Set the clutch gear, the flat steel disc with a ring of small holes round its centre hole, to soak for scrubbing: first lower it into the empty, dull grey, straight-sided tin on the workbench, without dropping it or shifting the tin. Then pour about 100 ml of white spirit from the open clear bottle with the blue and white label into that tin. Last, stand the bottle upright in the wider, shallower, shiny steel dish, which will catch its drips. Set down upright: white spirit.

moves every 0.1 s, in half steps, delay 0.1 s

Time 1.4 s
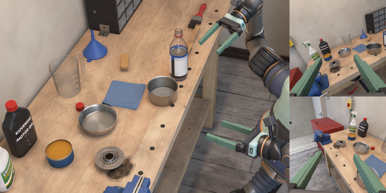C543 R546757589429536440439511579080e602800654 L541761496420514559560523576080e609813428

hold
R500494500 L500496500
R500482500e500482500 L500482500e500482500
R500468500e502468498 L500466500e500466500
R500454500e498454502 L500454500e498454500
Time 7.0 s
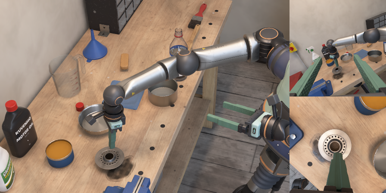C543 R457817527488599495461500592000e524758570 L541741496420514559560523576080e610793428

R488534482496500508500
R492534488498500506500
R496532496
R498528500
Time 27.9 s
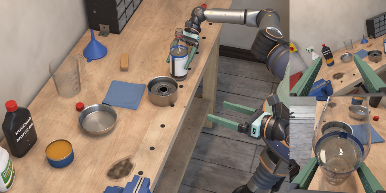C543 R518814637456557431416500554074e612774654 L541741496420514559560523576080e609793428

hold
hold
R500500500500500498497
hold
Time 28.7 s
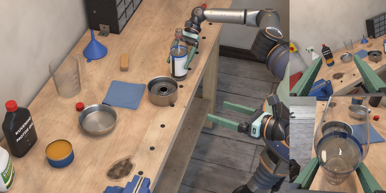C543 R518814637456558431416500554070e612774654 L541741496420514559560523576080e609793428

R500474500e502498500
R498446500500500502500e502492502
R496426502504502504500e504482504
R486438508512510508500
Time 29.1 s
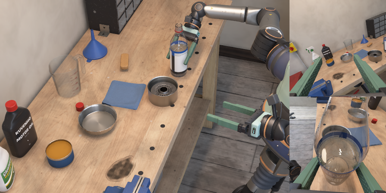C543 R518804637455558432416499554070e613772655 L541741496420514559560523576080e609793428

R476462513520516512500
R470480517524520515500
R468490519526520517500
R472496519526520517500
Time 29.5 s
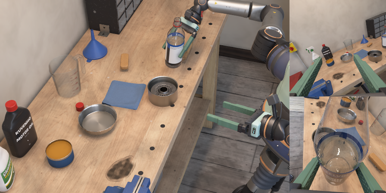C543 R512799640443563447424483562070e616769654 L541741496420514559560523576080e609793428

R472496517526520517500
R472494517526520515500
R472494517526520515500e510490498
R472496519528518515500
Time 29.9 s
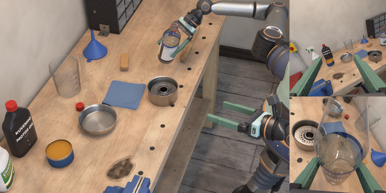C543 R506799644429564470437462568070e619767654 L541741496420514559560523576080e609793428

R472500517530516515500
R472504515532512511500
R474508515534508509500
R476512515534504505500
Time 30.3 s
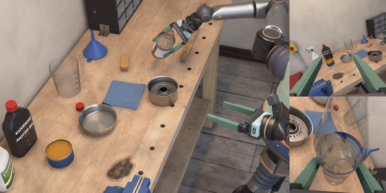C543 R499800648421561493449442563070e619763654 L541741496420514559560523576080e609793428

R478516515536502501500
R478520515536500499500
R480522514536496497500
R482524514536496497500
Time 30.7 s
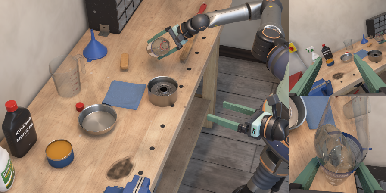C543 R494805651421560510450427546070e613762656 L541741496420514559560523576080e609793428

R482524514536496495500
R482520512534496495500
R486516510528498497500
R490510506520498498500
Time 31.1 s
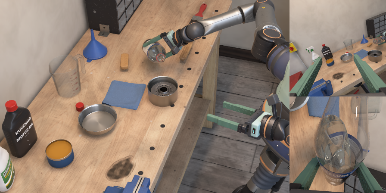C543 R489811654423558524446419522070e605764657 L541741496420514559560523576080e609793428

R494506504512498498500
hold
R502500500502500500500
hold
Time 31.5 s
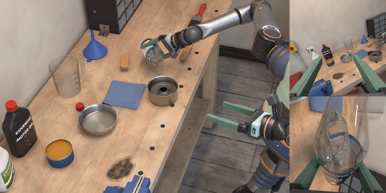C543 R488812655423558527445418518070e603764658 L541741496420514559560523576080e609793428

hold
R496500500504496498500
R492502500510492496500
R488506502516488494500
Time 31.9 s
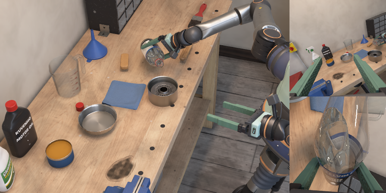C543 R488812655423558527444418513070e602764658 L541741496420514559560523576080e609793428

R484510504522486493500
R480510504524484493500
R480506504522484493500
R482496502520486492500e482492502
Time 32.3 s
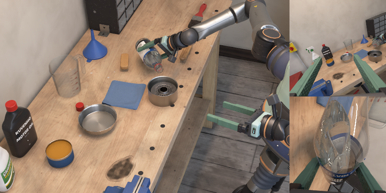C543 R484815656423557527439421495070e598761658 L541741496420514559560523576080e609793428

R486486500516488494500
R492486498508492498500
R498494500
R500496500502500500500
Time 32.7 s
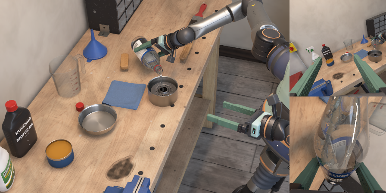C543 R481813656423557527438424483070e594760658 L541741496420514559560523576080e609793428

hold
R500496498502498500500
hold
R500496500
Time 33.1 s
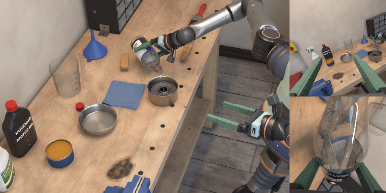C543 R481813656423557527438424481070e594759658 L541741496420514559560523576080e610793428

hold
R498496498502500498500
R498496498502498498500
R500496498
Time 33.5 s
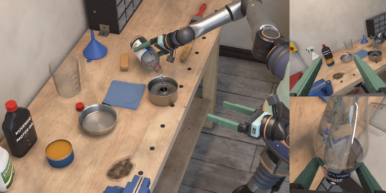C543 R481812656423558527437425480070e594759658 L541741496420514559560523576080e609793428

R502496500502500500500
R500496500
R498496498502498500500
hold
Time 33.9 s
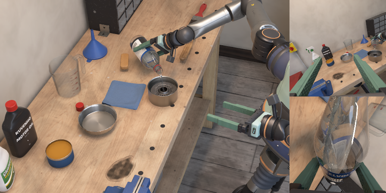C543 R480812656423557527437425479070e593759658 L541741496420514559560523576080e610793428

hold
R500496498
R500496498502498500500
R498496498
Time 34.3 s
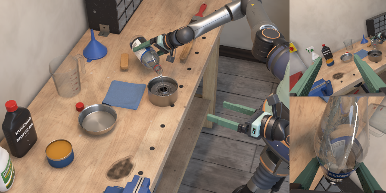C543 R480812655423557527437425478070e593759658 L541741496420514559560523576080e610793428

R500496500
R500496500502500498500
R502498500500500500500
R508506500492506504500
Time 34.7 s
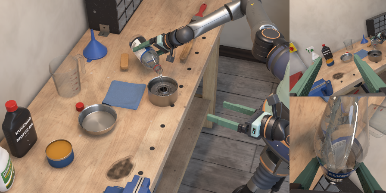C543 R480811655423557527437426477070e593758659 L541741496420514559560523576080e610793428

R516514500484512506500
R522512499478516507500
R526504497474520509500
R528494497472520509500
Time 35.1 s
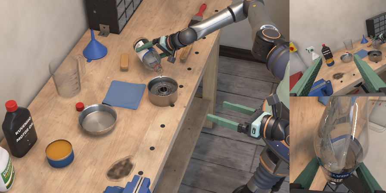C543 R484814655423557527440420496070e598762658 L541741496420514559560523576080e610793428

R524484497472520509500
R508478490472518509500
R494474484470516509500
R490472482468516509500e500514498
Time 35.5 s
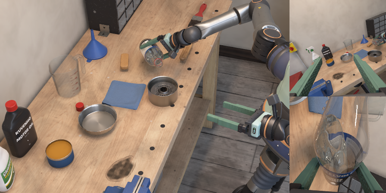C543 R487810653423558525447419523070e602764658 L541741496420514559560523576080e610793428

R490470480468514509500e500514498
R490470480470514509500e494512498
R488472480470516509500e492514498
R488470480468516509500e492514498
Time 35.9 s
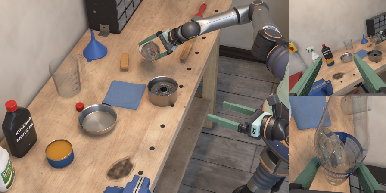C543 R484804649421559520456425549070e601767657 L541741496420514559560523576080e609793428

R488472480468514507500e490512498
R485474472468514507500
R477476461468512507500
R465480441466510505500
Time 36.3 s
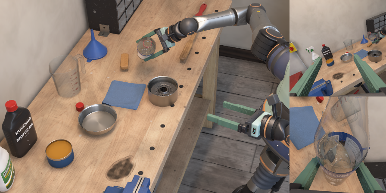C543 R482799644420559514465436568070e598769657 L541741496420514559560523576080e610793428

R454484425466508503500
R446490415470504501500
R442496411472500501500e422480492
R440498405472498501500
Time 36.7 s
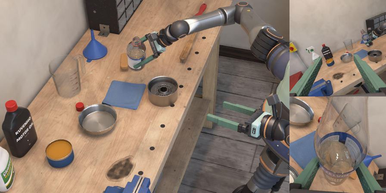C543 R471797627420560503470455584070e586767657 L541741496420514558560523576080e610793428

R442498409474498499500
R444498409474498499500
R442498407474498499500
R440498407474500497500
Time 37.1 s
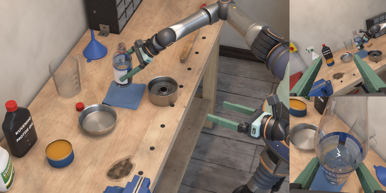C543 R458797606420559490469473591070e568759653 L541741496420514558560523577080e609793428

R442500409476500497500e423462454
R444504409478502499500e423472446
R442508411480504500500e427480440
R446510419484506498500
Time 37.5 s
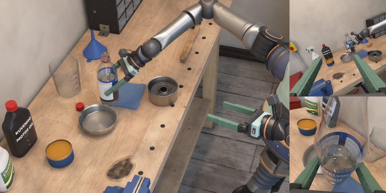C543 R443798583421557480470492595070e546748639 L541741496420514558560523576080e609793428

R454512429488508498500
R469508451492506498500
R481504472494504500500
R490500490
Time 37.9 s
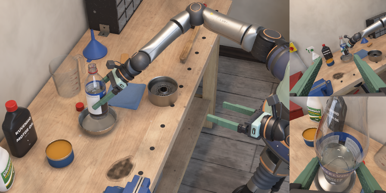C543 R436800572421558479474499597070e537748629 L541741496420514558560523577080e609793428

hold
hold
hold
hold
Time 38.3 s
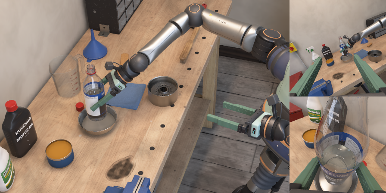C543 R435800571421557479474500597070e536748628 L541741496420514559560523576080e609793428

hold
hold
hold
hold
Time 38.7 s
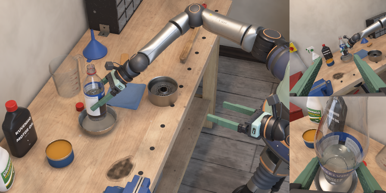C543 R435800571421557479474500597070e536748628 L541741496420514559560523576080e609793428

hold
R502506500
R502518500
R502532500
